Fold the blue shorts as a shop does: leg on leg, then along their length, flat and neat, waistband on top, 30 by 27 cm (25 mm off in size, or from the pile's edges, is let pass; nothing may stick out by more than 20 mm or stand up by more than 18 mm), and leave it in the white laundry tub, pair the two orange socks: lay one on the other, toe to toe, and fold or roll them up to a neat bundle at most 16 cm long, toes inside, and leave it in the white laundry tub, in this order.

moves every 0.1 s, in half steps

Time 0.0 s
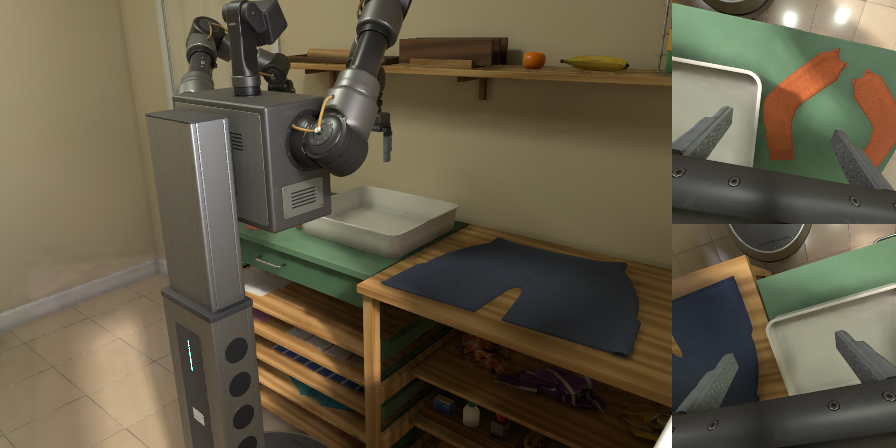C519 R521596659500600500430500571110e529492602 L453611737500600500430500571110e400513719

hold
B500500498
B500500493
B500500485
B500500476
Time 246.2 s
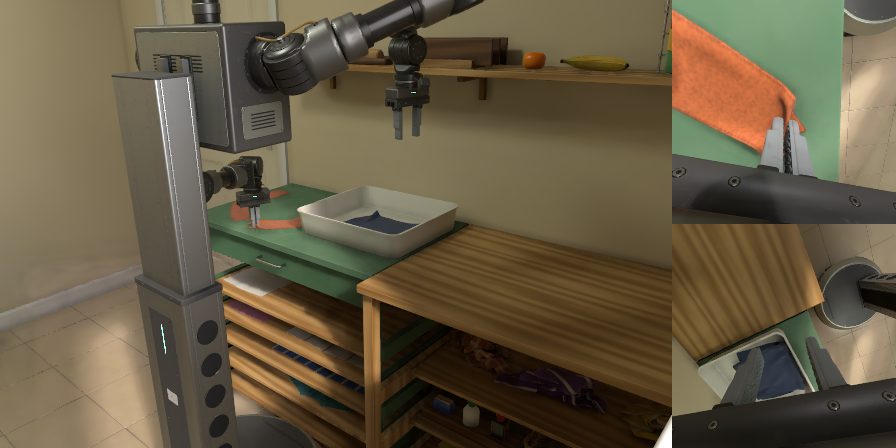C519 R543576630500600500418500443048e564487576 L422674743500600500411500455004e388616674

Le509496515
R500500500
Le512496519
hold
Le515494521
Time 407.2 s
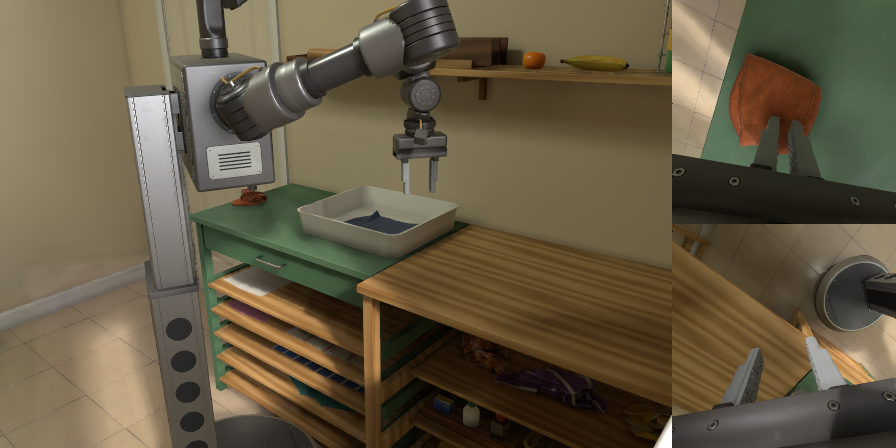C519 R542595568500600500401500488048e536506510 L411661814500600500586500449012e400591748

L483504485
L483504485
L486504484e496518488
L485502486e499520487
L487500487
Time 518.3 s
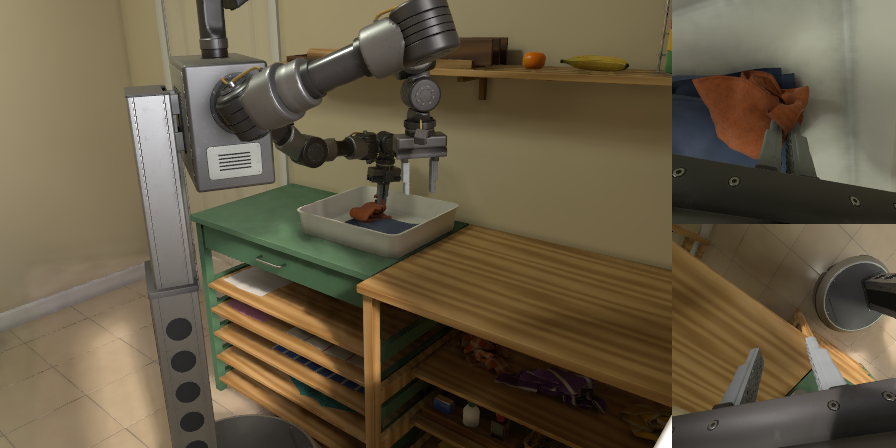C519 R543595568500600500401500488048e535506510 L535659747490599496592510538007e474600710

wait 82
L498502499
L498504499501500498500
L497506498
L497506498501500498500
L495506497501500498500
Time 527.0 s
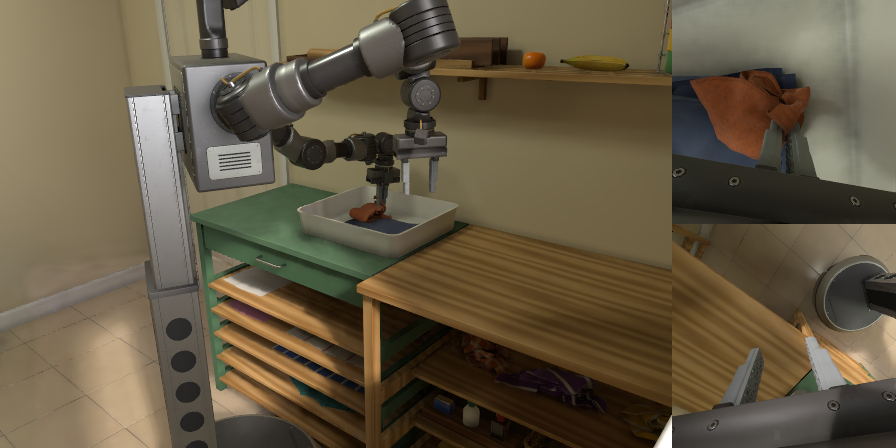C519 R543595568500600500401500488048e535506510 L534659747491600496592509538007e473601709

L495506497
L496506500501500498500
L496506500501500498500
L497506498501500498500
L497506498501500498500
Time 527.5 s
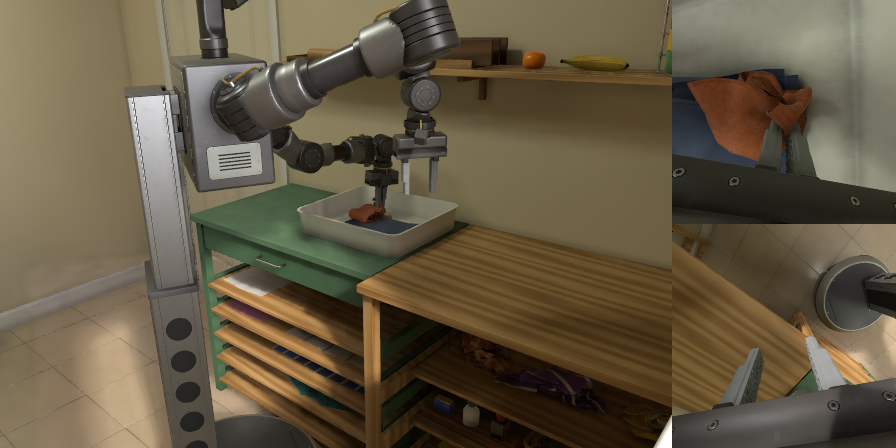C519 R543595568500600500401500488048e535506510 L534661747493600497592508538007e471604708

L497504498501500498507
hold
L498500499
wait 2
L498500499
L496500500500500500504
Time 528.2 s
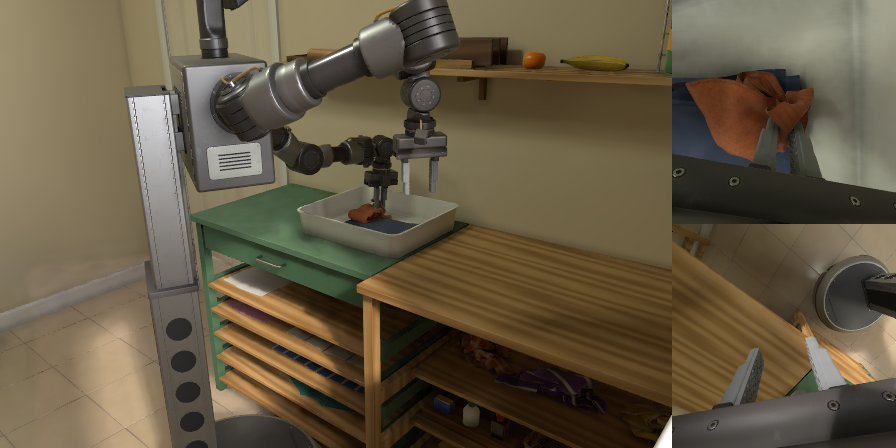C519 R543595568500600500401500488048e535506510 L533662746494600498592507538014e470605708

L494500499
L494500499500500500504
L495500497
hold
hold
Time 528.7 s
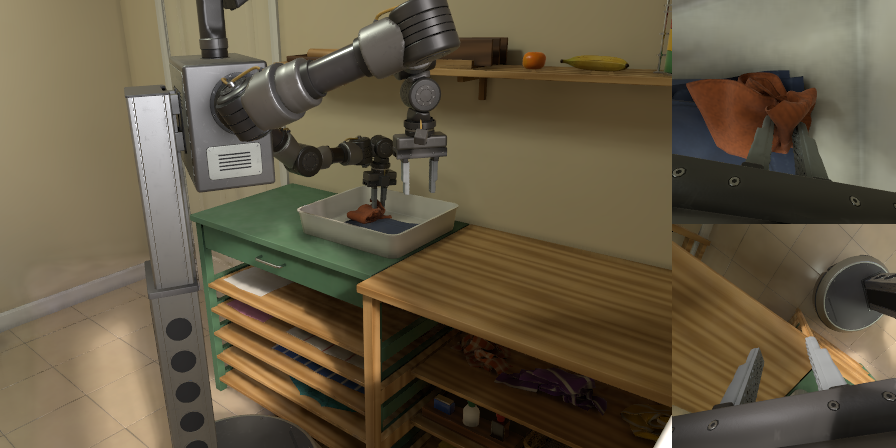C519 R543595568500600500401500488048e535506510 L532662746494600498592507538022e469606707

L498498499
hold
L498496499
L500494500499500497500
L500492500500500496500
L500492500
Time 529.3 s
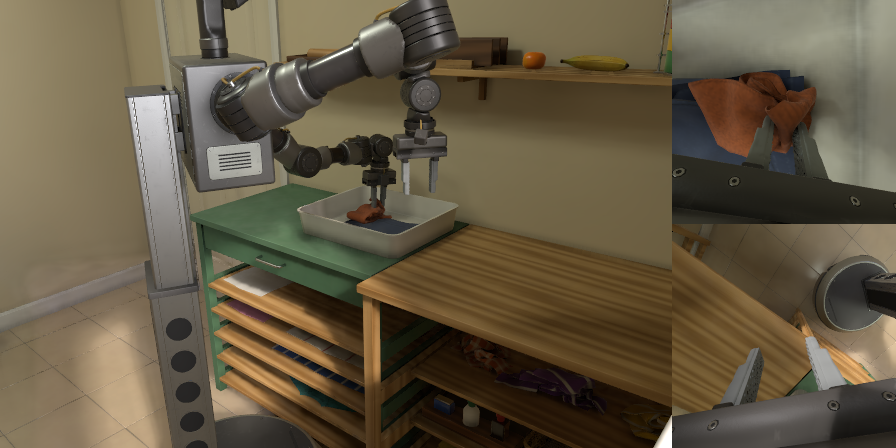C519 R543595568500600500401500488048e535506510 L532661746495600497592506538022e469607706

L498490499502500497500
L500490500
L498490499502500497500
L500490500502500497500
L498488499502500497500
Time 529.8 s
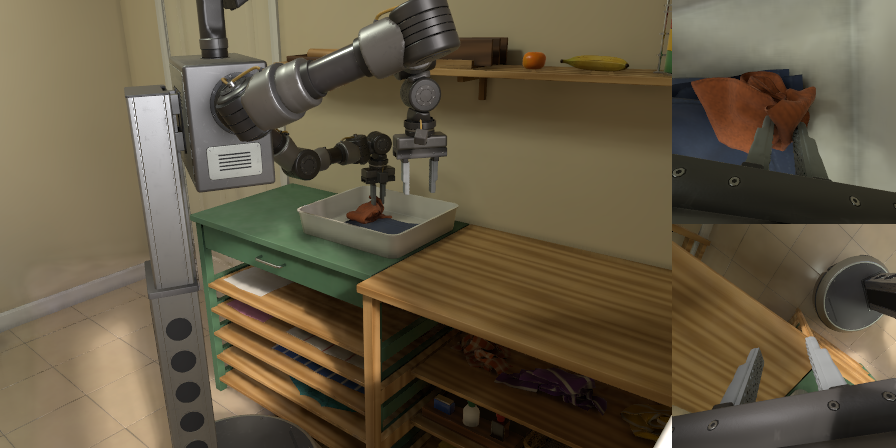C519 R543595568500600500401500488048e535506510 L531658746498600499592502538022e468609705

L500486500502500497500
L498488499500500496500
L499488502500500496500
L499488502502500497500
L500486500502500497500
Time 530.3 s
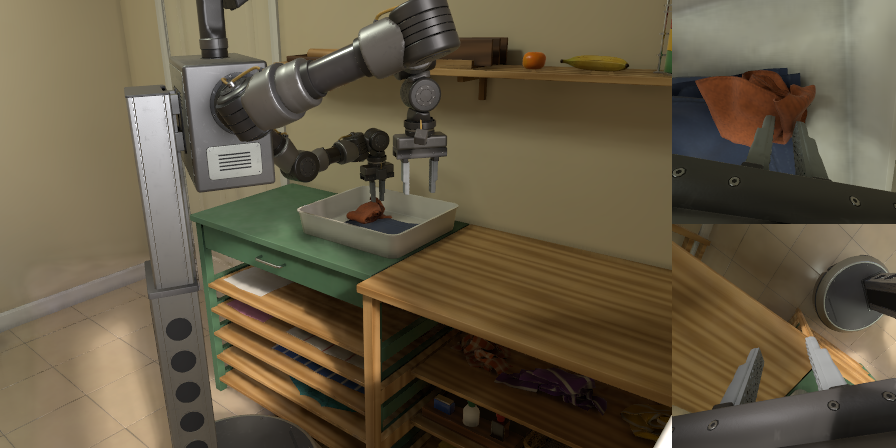C519 R543595568500600500401500488048e535506510 L531655746501600500592499538022e467610704

L498486499502500497500
L498486499500500496500
L498486499500500496500
L500486500502500497500
L500486500502500497500
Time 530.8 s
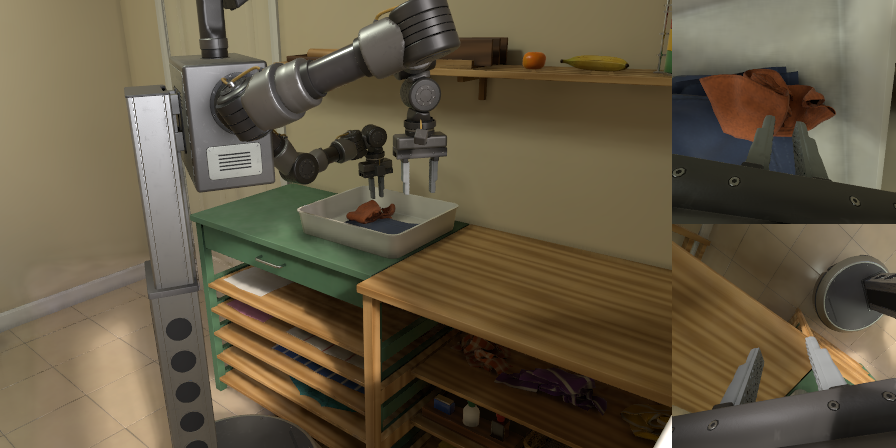C519 R543595568500600500401500488048e535506510 L531651746505600502592495538022e466612702

L500486500502500497500
L498488499502500497500
L498488499502500497500
L498488499
L500488500500500496500
